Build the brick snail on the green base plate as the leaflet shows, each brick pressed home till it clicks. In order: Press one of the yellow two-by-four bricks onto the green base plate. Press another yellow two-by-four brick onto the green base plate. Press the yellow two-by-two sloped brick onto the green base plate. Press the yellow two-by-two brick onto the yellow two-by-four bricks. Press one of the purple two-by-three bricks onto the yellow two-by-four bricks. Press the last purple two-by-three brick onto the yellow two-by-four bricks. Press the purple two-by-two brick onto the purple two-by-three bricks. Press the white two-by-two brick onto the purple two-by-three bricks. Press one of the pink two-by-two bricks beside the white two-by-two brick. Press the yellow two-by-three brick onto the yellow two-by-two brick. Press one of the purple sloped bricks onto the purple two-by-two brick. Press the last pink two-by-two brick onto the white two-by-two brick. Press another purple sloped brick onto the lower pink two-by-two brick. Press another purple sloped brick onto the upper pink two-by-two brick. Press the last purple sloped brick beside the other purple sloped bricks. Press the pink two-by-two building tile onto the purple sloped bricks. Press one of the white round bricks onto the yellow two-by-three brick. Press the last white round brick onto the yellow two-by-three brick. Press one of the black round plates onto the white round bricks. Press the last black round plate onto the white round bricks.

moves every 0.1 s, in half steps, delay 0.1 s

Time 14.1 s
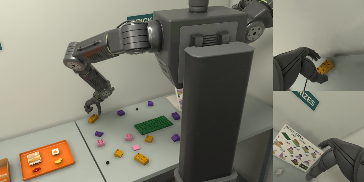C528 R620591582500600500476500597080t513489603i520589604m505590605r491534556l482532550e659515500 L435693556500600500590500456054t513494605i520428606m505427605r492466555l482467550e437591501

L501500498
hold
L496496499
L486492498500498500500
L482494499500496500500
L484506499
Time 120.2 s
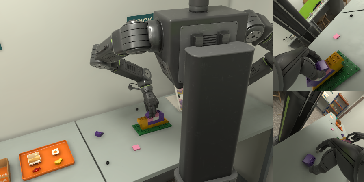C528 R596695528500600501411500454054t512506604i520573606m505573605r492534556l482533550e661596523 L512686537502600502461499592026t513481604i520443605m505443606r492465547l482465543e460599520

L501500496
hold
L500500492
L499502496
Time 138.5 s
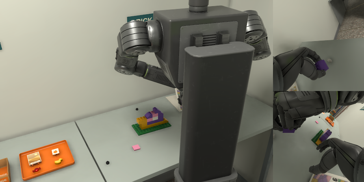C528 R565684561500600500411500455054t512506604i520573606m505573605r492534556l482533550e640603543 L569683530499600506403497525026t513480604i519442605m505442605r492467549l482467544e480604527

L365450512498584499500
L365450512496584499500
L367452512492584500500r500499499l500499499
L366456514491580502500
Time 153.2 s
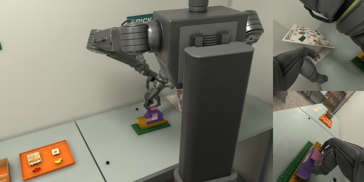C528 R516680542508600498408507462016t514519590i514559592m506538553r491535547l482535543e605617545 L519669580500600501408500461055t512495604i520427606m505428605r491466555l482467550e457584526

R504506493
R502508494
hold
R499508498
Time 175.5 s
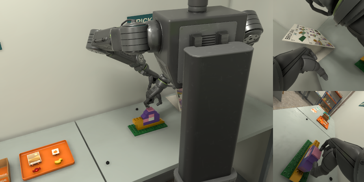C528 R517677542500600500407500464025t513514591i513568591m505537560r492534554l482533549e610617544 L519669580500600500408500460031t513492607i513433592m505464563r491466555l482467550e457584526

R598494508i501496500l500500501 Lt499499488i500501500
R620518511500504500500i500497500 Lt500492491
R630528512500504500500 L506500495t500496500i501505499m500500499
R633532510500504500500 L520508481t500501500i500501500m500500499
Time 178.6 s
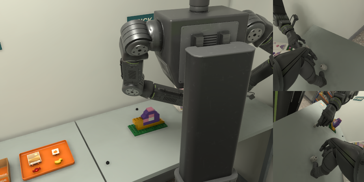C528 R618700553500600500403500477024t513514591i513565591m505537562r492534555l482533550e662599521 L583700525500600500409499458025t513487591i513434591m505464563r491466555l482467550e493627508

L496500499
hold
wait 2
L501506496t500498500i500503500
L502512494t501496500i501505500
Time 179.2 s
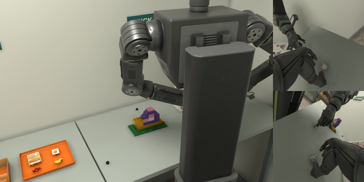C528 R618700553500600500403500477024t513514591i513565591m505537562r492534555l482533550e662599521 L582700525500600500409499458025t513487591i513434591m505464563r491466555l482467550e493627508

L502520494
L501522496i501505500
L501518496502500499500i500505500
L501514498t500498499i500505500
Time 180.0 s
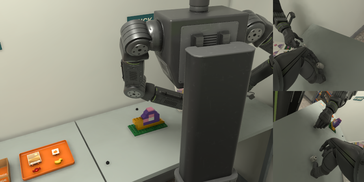C528 R618700553500600500403500477024t513514591i513565591m505537562r492534555l482533550e662599521 L583705525500600501409500458012t514479590i515446592m505464563r491466555l482467550e495628506

Lt501496500i501505500
Li501505500
Lt500499500i500501500
Lt500498499i500503498m500500499
Lt500495497i501506496m500500497r500500498l500500498
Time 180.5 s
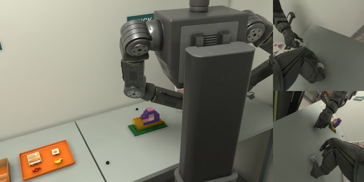C528 R618700553500600500403500477024t513514591i513565591m505537562r492534555l482533550e662599521 L583705525500600501409500458006t515476591i515451592m505464563r491466555l482467550e495628506

L497496497t500492496i501508495
L492476500m500500497r500500498l501500498
L480452503t501492497i502509496m500500497r500500498l501499498
L459428511496500501500r500500498
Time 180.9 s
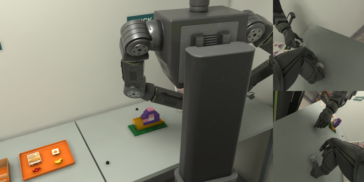C528 R618700553500600500403500477024t513514591i513565591m505537562r492534555l482533550e662599521 L583704525500600501409500458005t515475590i515451591m505464560r491466553l482467548e494628506

L435416516491500503500m500500497r500500498l500500498e425452549
L412414522486500504500r500500498l500500498e410434557
L396420525481500507500e404422555
R499498498 L386428525479502506500m500500498r500500498l500500498e403416546
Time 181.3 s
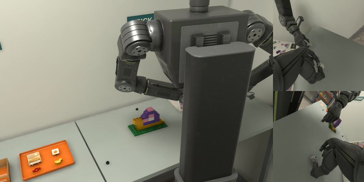C528 R618700553500600500403500477024t513514591i513565591m505537562r492534555l482533550e662599521 L574692527499600497409498458005t515475590i516451592m505463556r492466551l482467546e483622512

L380436525477502506500e402412535
L375444521480502504500e401410523
L371450518482502503500m500499498r500499498l500499499
L368458515487502502500
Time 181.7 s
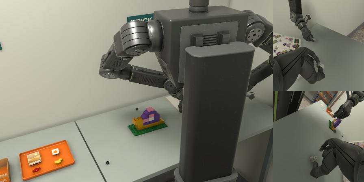C528 R618700553500600500403500477024t513514591i513565591m505537562r492534555l482533550e662599521 L553680532496599485409490459005t515475590i516451592m505463554r492466549l482467544e462605518

L365462512
L364468509498500499500
L362472507505500497500
L361480504512500495500e410432438
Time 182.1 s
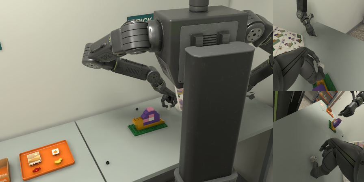C528 R618700553500600500403500477024t513514591i513565591m505537562r492534555l482533550e662599521 L534674533496598481409488460005t515475590i516451592m505462553r492465547l482466543e450595515

L362488503516500494500
L363504499520500496500
L370520495522500496500
L393544495521500498500e464492439
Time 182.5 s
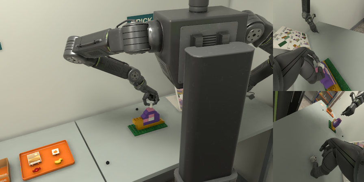C528 R618700553500600500403500477024t513514591i513565591m505537562r492534555l482533550e662599520 L508672534499600490409495459005t515475590i516451592m505462553r492465547l482466543e433583500

L422562496517500499500e484520456
L453568496511500499500e500538473
L476562497e507542483
L490540497
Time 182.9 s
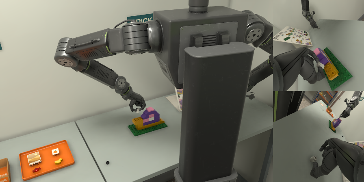C528 R618700553500600500403500477024t513514591i513565591m505537562r492534555l482533550e662599521 L496682534500600499409500459005t515475590i516451592m505462553r492465547l482466543e432587494

L497522497502500501500
hold
hold
hold
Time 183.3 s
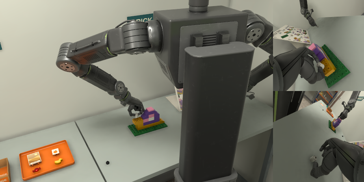C528 R618700553500600500403500477024t513514591i513565591m505537562r492534555l482533550e662599521 L495686534500600500409500459005t515475590i516451592m505462553r492465547l482466543e432590493

L501498498
hold
L495498496501500498500
L483496493504500495500e492496485
L477496493506500495500e490496478
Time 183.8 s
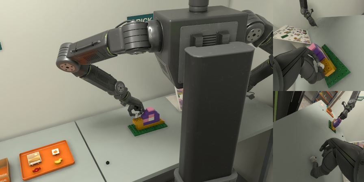C528 R618700553500600500403500477024t513514591i513565591m505537562r492534555l482533550e662599521 L495686534500600500409500459005t515475590i516451592m505462553r492465547l482466543e432589493

Le491500481
hold
L499500498501500498500
hold
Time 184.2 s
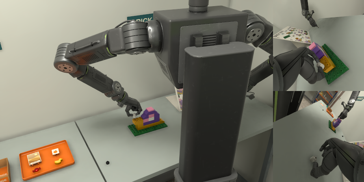C528 R618700553500600500403500477024t513514591i513565591m505537562r492534555l482533550e662599521 L492685533502600503409503459005t515475590i516451592m505462553r492465547l482466543e431589490

hold
hold
hold
L497504495
L495510494501500502500
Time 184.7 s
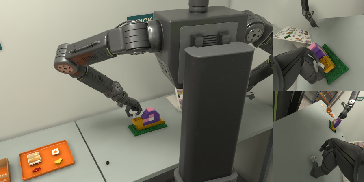C528 R618700553500600500403500477024t513514591i513565591m505537562r492534555l482533550e662599521 L492685533503600503409504459005t515475590i516451592m505462553r492465547l482466543e431590490

L497512495
L501510498
L500506500
L499504498t502492497i501509494r500499500l500499500
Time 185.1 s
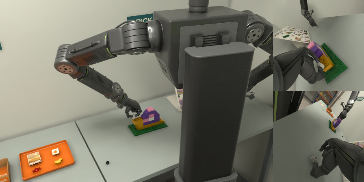C528 R618700553500600500403500477024t513514591i513565591m505537562r492534555l482533550e662599521 L492687533502600503409503459005t515475590i516451592m505462553r492465547l482466543e431590490

hold
L501500496
L503500497
L504500499
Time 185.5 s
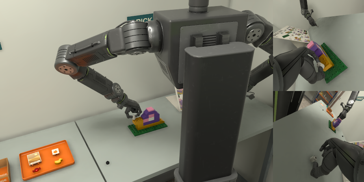C528 R618700553500600500403500477024t513514591i513565591m505537562r492534555l482533550e662599521 L491688533502600503409503459005t516475590i517451592m505462553r492464547l482465543e431591490

L504500501
L501500502
L498500501
L496500499
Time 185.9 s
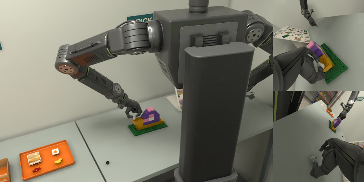C528 R618700553500600500403500477024t513514591i513565591m505537562r492534555l482533550e662599521 L492688533502600503409503459005t516475590i517451592m505462553r492464547l482465543e431591491

L497500497
L497500495
L499506496
L501510496
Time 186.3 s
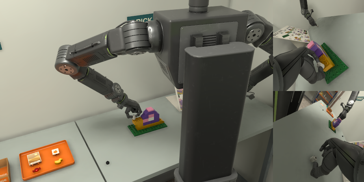C528 R618700553500600500403500477024t513514591i513565591m505537562r492534555l482533550e662599521 L491688533502600503409503459005t516475590i517451592m505462553r492464547l482465543e431591490

hold
hold
hold
L501500498
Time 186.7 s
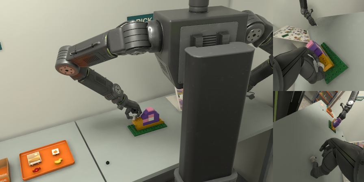C528 R618700553500600500403500477024t513514591i513565591m505537562r492534555l482533550e662599521 L491689533502600503409503459005t516475590i517451591m505462553r492464547l482465543e432592490

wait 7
R499500498t500499500 Lt501493497i500509496
R501510498t501504500i501495500 Lt501496499i500504498
R500520500501502498500 Lt500501500i501500500
R500526500i501495500 Li501499500
R500526500t500502500i500495500 L501498498t500502500i500498500
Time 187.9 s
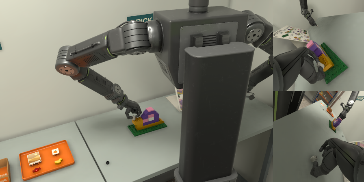C528 R618702553500600500402500478019t514517591i514561591m505537562r492534555l482533550e660601521 L491689533502600503409503459006t516475590i517451592m505462553r492464547l482465543e432592490

R501518498502500501500t500502500i500495500 L496478505t500503500i500498500
Ri500495500 L489458516500498500500t500504501i500497500
Rt501503500i501495500 L471454548498490501500t498508500i498490500m500501504r500501503l500500502
Rt501504500i501495500 L454464578498482501500t497511501i497486499m500500505l500502504
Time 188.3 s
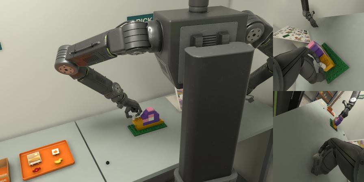C528 R618705554500600500402500478014t514519591i514556592m505537562r492534555l482533550e659603521 L491686534502600503409503459010t516478591i517448592m505462553r492464547l482465543e431590490

Rt501504500i501495500 L445478594495476503500t498507500i497489500m500500505r500502504l500501503
Rt500504500i500495500 L445488592495474503500t499502500m500500505r500501505l501502504
Rt500504499i500495500 L457500575497478503500i499498500m500500504l501501503e514504529
Rt500502500i500497500 L468510553499484502500m500500503
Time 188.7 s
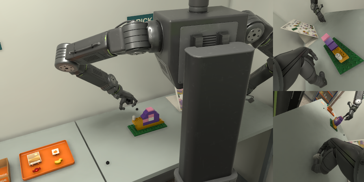C528 R618705554500600500402500478007t515523591i515550592m505537562r492534555l482533550e659603520 L483682548501600501414501449026t514487591i514435592m505463559r492466552l482466547e431589491

Rt500502498i501497498 L483512530m500500502r500500502
Rt500505497i501495496m500500497r500500497l501500498 L490508512l500500501
Rt501508496i502493495
R501496498i501493496
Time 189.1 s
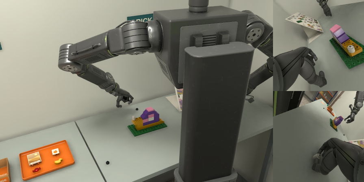C528 R618705554500600500402500478005t515525590i515549591m505537562r492534555l482533550e659603520 L479683555500600500418500443025t513486591i514434591m505463562r492466555l482467549e433590494

R498474499t501507497i502491496m500500497r500500498l500500498
R492446498i501491496r500500498
R476416495499498502500m500500497r500500498l500500498
R457400489497496503500
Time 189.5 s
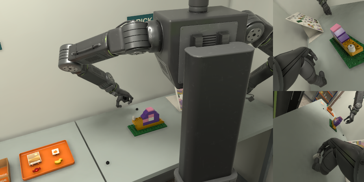C528 R618702554500600501402500478004t515525590i517549592m505537558r492534552l482533547e661600520 L479683555500600500418500443025t514486591i514434591m505463562r492466556l482467550e433591494

R429404485496496505500m500500497r500500498l500501498
R404418480494496505500
R382440475494494507500
R373456472494494507500i502491495m500501498r499501498l500501498e478514531
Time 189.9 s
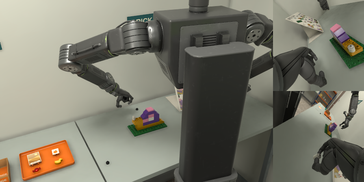C528 R606685551498600499403498476004t515525590i515549592m505537554r492534549l482534545e665592521 L479683555500600500418500443025t514486591i514434591m505463562r492466556l482467550e433591494

R367470469494494507500
R365476468494494505500
R364480468496494505500
R364482466497492503500t500507497r500501499
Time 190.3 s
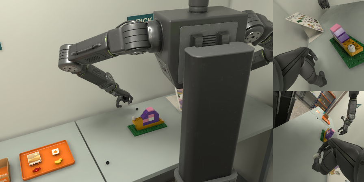C528 R587681547496600495404495473005t515525590i516549592m505538553r491535548l482535543e661595526 L479683555500600500418500443025t514486591i514434591m505463562r492466556l482467550e433591494

R364484466497492503500
R364484466498492501500
R364486466500494500500
R364488466501494498500
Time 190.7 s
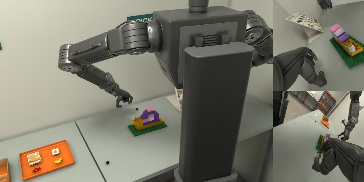C528 R562678541495600493405493468005t515525590i516549592m505538553r491536547l482535543e647606534 L478683555500600500418500443025t514486591i514434591m505463562r492466556l482467550e433590494

R364488466502494499500
R364488466503492497500e389548536
R365490464505492497500e382544532
R364490466506494495500e375538527
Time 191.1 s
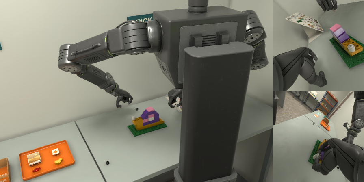C528 R539676535497600494407495464005t514525590i516549592m505538553r491536547l482535543e629615539 L478683555500600500418500443025t514486591i514434591m505463562r492466556l482467550e433590494

R364492466507494498500
R365492468507496498500
R365496470507496498500
R368502475507496498500
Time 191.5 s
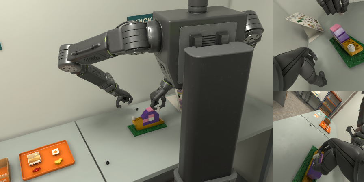C528 R519675531499600497408498461005t514525590i516549592m505538553r491536547l482535543e613619541 L478683555500600500418500443025t514486591i514434591m505463562r492466556l482467550e433590494

R379514485
R397526494
R429538500504498501500
R458542500
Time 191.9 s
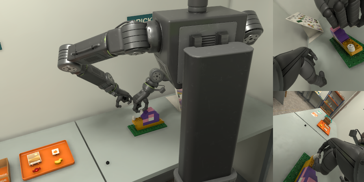C528 R498677528501600499409500460005t514525590i516549592m505538553r491536547l482535543e592622540 L478684555500600500418500443025t514486591i514434591m505463562r492466556l482467550e433590494

R483534501
hold
hold
hold
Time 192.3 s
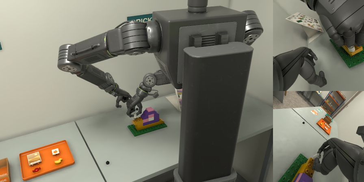C528 R492683528501600500409501459005t514525590i516549592m505538553r491536547l482535543e585622537 L478683555500600500418500443025t514486591i514434591m505463562r492466556l482467550e433590494

hold
hold
Rt502507497
R507498498 L504498499
L506498500
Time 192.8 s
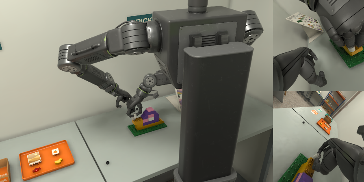C528 R492683528500600500409500459005t515525590i516549592m505538553r491536547l482535543e585622537 L478684555500600500418500443025t514486591i514434591m505463562r492466556l482467550e433590494

hold
hold
R502500499
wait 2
R502506501501500504500
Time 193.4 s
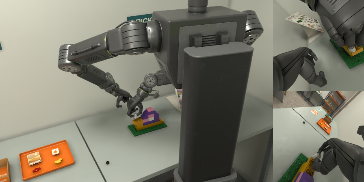C528 R493683528500600500409500459005t516525590i516549592m505538553r491536547l482535543e585623537 L479683555500600500418500443025t514486591i514434591m505463562r492466556l482467550e433591494

R503512503500500508500
R503520503500500508500
R501520502500500506500
R499516502
